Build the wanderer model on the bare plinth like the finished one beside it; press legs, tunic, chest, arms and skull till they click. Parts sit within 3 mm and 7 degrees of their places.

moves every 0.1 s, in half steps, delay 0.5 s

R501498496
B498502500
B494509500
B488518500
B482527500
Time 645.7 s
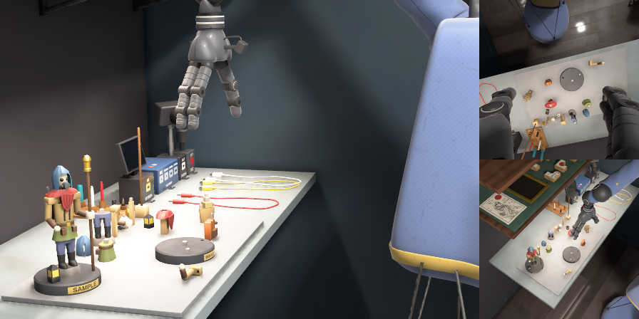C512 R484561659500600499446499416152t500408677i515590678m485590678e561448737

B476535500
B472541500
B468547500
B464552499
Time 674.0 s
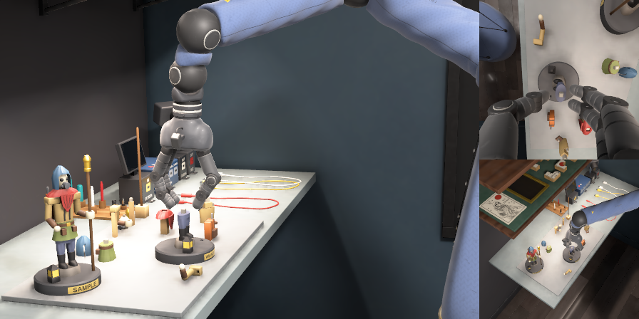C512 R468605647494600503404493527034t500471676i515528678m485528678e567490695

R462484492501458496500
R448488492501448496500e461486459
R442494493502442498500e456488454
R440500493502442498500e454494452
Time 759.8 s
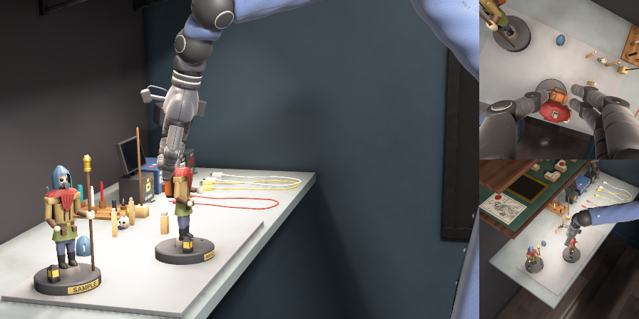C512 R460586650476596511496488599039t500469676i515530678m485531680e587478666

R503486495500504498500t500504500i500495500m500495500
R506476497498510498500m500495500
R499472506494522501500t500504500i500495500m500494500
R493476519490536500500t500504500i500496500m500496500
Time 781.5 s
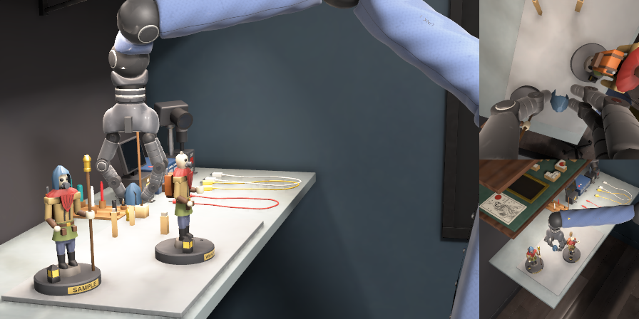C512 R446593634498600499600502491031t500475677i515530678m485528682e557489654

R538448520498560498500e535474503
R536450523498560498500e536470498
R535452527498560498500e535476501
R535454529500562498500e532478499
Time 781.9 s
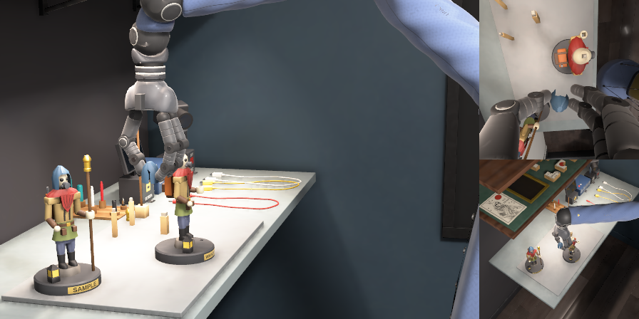C512 R454583636498600498589501454031t500475677i515530678m485528682e565483655

R533466531499562496500e528482500
R527482528498560498500e520496511
R519500521498554498500
R512514512500538498500
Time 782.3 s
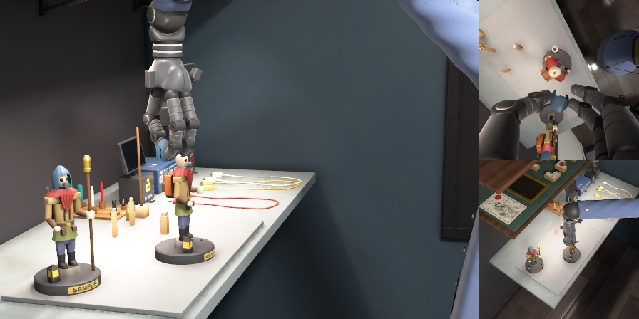C512 R463572642497600497556499417031t500475677i515530678m485528682e577474656

R505516503500522498500
R501510496
hold
hold
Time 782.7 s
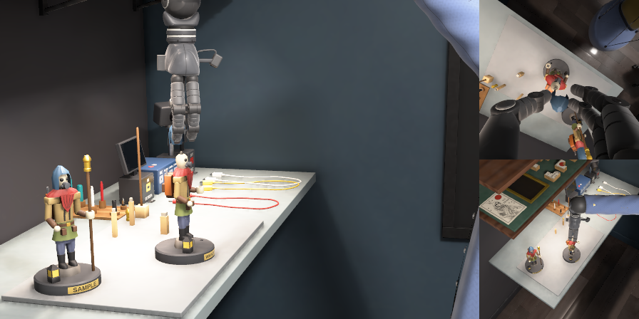C512 R469568649497600497515497401031t500475677i515530678m485528682e583473659

hold
R502504498
R502510500500500502500
R502512500
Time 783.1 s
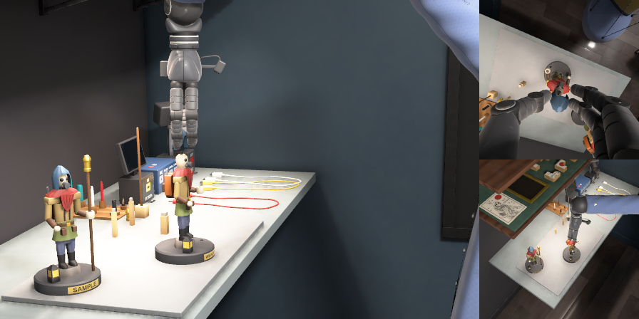C512 R469571649498600497505497400031t500475677i515530678m485528682e583475661

R502510498
R501508496
R501506496
R502504498
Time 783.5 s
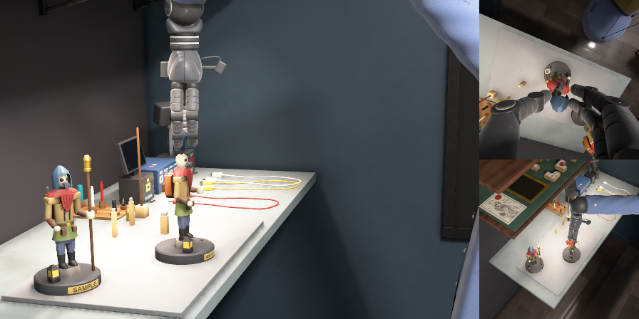C512 R470572649497600497505497400031t500475677i515530678m485528682e583475662

R500506498
R500512498
R501518496
R501520496
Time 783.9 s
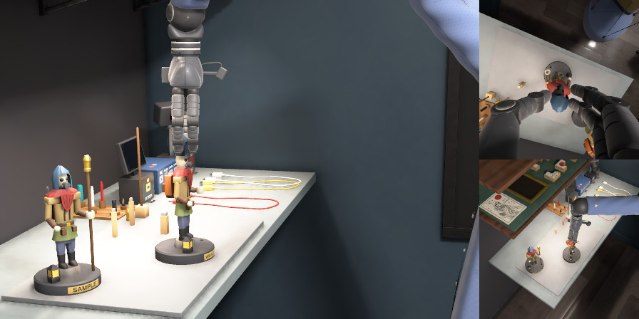C512 R470574649497600497505497400031t500475677i515530678m485528682e584477663

R501520496
R500514498
R500508498
R501502496
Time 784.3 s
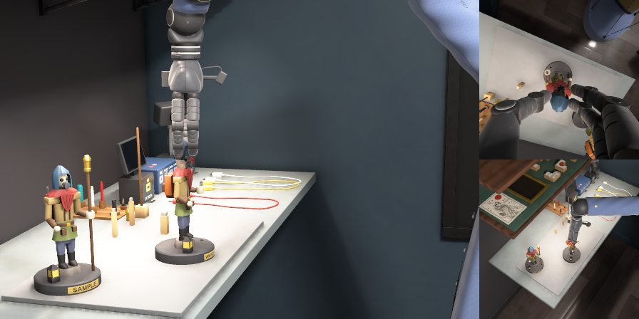C512 R470577649497600497505497400031t500475677i515530678m485528682e583478665

hold
hold
hold
Rt500499500m500499500
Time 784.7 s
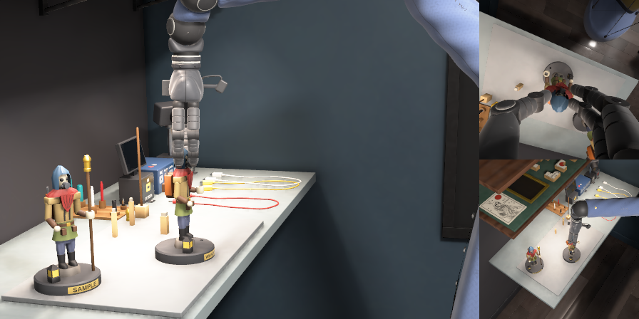C512 R470581650497600497505497400031t500475677i515530678m485528682e583480666

Rt500499500m500500501
Rt500498500i500502500m500502500
Rt500498500i500503500m500503500
Rt500496500i500505500m500504499
Rt500492500i500508500m500510498
Ri500505500m500507497
Ri500501500m500504498
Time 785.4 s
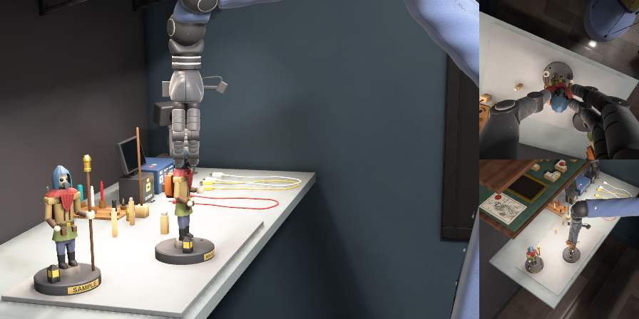C512 R470581649497600497505497400034t500473677i515531678m485528682e583480666

Ri500497500m500499498
hold
R502494498m500498499
R502488498e499494494
R502478498
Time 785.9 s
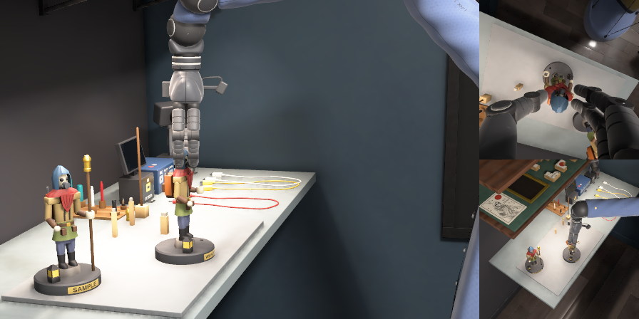C512 R470581649497600497505497400048t500466677i515537678m485536680e583480666

R502470498
R502470498
R502476498
R502482498
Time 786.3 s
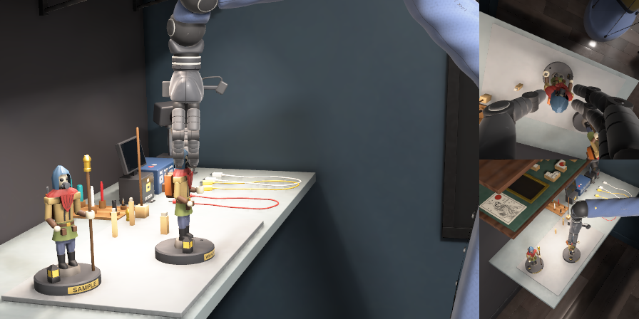C512 R470581650497600497505497400047t500465677i515534678m485534678e583480666

hold
hold
hold
R500488500498504500500t500509500i500492500m500492500
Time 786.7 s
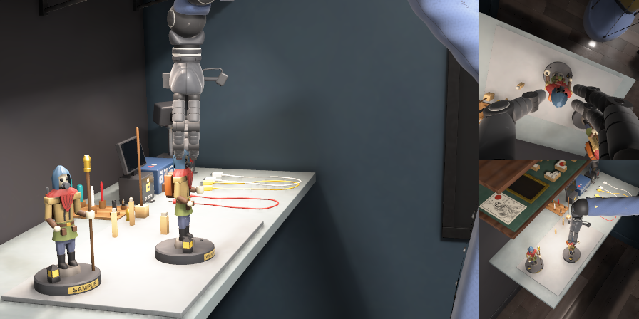C512 R470576650497600497505497400047t500465677i515534678m485534678e584477664

R500478502494510503500t500512500i500488500m500488500
R500472512484522504500t500512500i500488500m500488500
R495474523475534506500t500503499i500498499m500498499
R490480542466544505500t500507497i500494498m500494498
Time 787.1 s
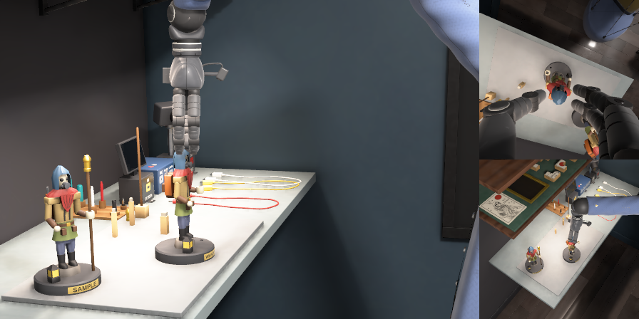C512 R470574650497600497505497400047t500465677i515534678m485534678e584477664

R486488555462548502500t500502500i500498500m500498500
R485496561459550498500t500508498i500494499m500494499e515570560
R483502563459550496500t500510497i500492498m500492498e516562550
R484506565461550494500t500498501i500500501m500500501e515558544
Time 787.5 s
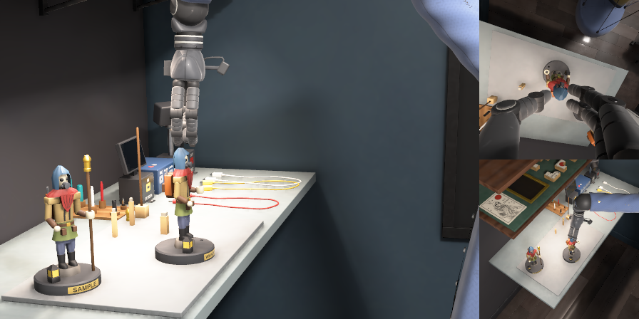C512 R470570652494599489494489401025t500476677i515523678m485523678e587478666

R486508567461548494500e509566545
R484512569462546492500
R485514571462546490500
R484514569462544490500
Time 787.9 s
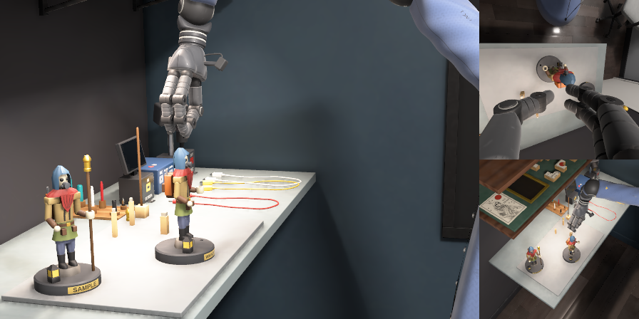C512 R466569665485592463456460419012t500483674i515519677m485518677e592493681

R485516571462542490500
R485518571462542488500
R483518571462540488500
R483518573464538487500e482564517
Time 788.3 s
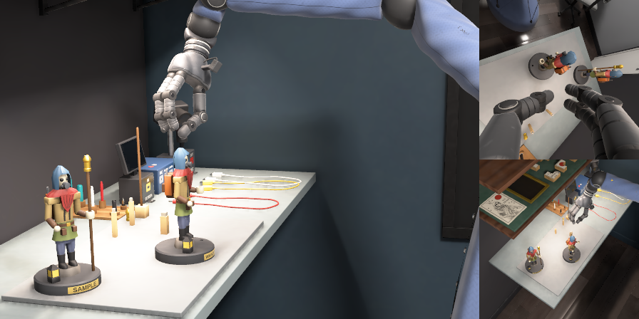C512 R462571680475580445430446454019t500478676i515520678m485520678e593507690

R483518573464538487500e486560514
R483516573462538488500e479562509
R481516574460536488500e466568505
R479516574460534490500
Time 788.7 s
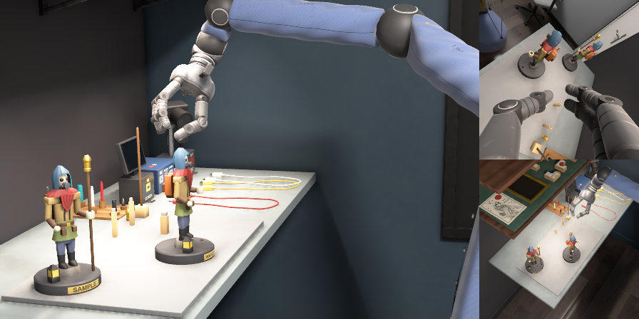C512 R459574694465567435417446488020t500478676i515521678m485520678e593519695

R477516574460532490500
R475514573458532490500
R470512567456530491500
R471510559454526491500
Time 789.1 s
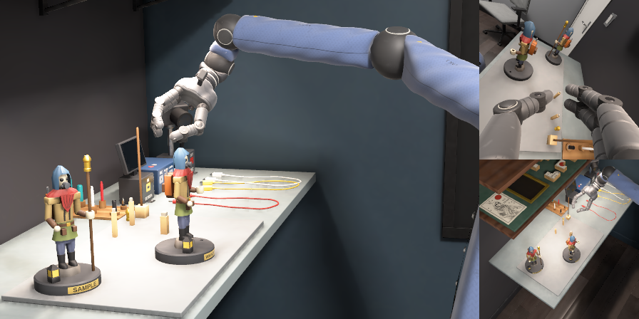C512 R454578711452552429414457526020t500478676i515521678m485520678e590532698

R469506545456522493500
R475504522465516495500
R484502500475510498500
R493498493488506498500
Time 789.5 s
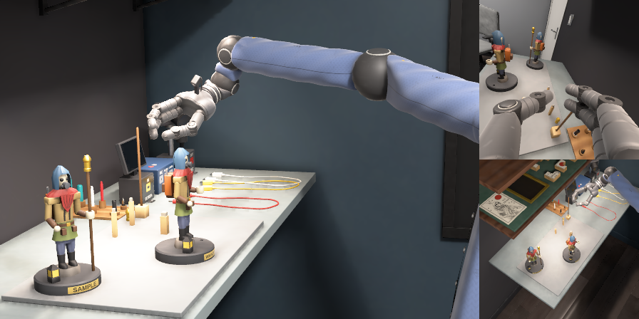C512 R449582728439535428420477556020t500478676i515521678m485520678e579544697

hold
hold
hold
R496498484
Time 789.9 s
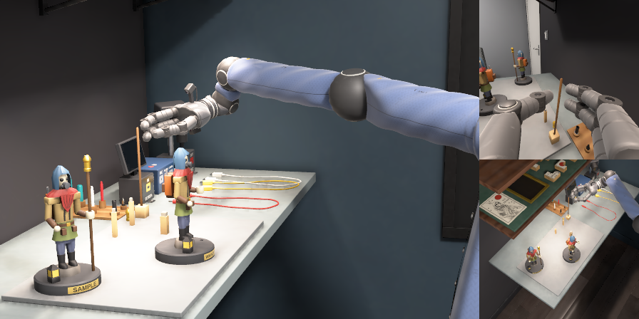C512 R443584737431518429428500570020t500478676i515521678m485520678e566554691

R488500478
R479500469502502500500
R477502467
R479502471
R489502479
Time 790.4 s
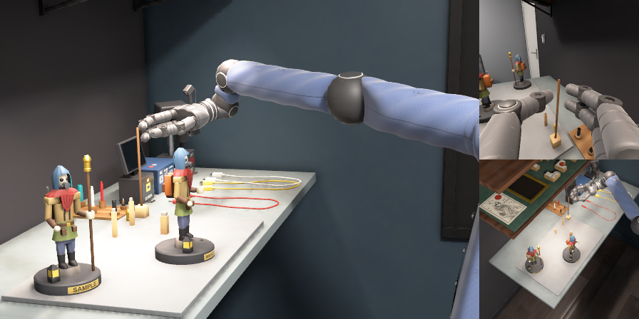C512 R442584736430516430430503571020t500478676i515521678m485520678e563556689

R496498488
hold
hold
hold
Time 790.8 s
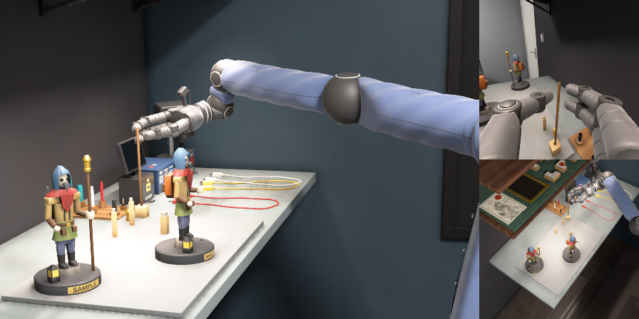C512 R437585731430517431430503572020t500478676i515521678m485520678e560557687

hold
R503496493
R505494491
R504494489
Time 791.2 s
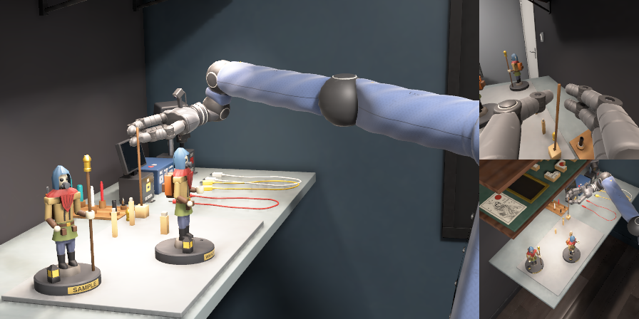C512 R435585730430517431430503571020t500478676i515521678m485520678e559557687

R503496491
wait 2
Rt500506501i500495500m500495500
hold
Rt500507500i500494500m500494500
